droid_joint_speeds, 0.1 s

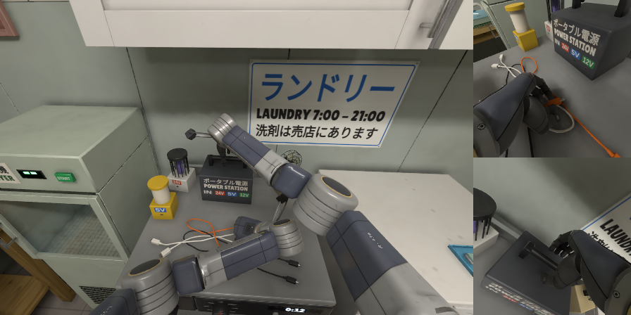R joints -7 84 -65 31 34 -64 47, 760 -13 1024, 15 -2 -99, 98 -12 15, 51, tips 15 14 124, 21 80 125, 4 80 125, -12 81 122, -28 83 110. L joints -20 55 -65 61 3 -101 142, 547 -86 869, 44 -20 -87, -41 -91 0, 2, tips 18 -34 107, 19 -57 109, 6 -46 63, -10 -43 55, -22 -42 51. Torso joints 583. Base. Camera 123 -7 1462, 82 -6 -57, -8 -100 0

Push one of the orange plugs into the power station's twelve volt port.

[-0.02, -0.09, -0.01, -0.04, -0.06, 0.10, 0.04, 0.46, 0.000, 0.000, 0.000, 0.000, 0.000, 0.000, 0.000, 0.000, 0.000, 0.000, 0.000, 0.000, 0.000, 0.000, 0.000, 0.00, 0.00, 0.00, 0.01, 0.00, 0.00, 0.00, 1.00, 0.000, 0.000, 0.000, 0.000, 0.000, 0.000, 0.000, 0.000, 0.000, 0.000, 0.000, 0.000, 0.000, 0.000, 0.000, 0.000, 0.000, 0.000, 0.00]
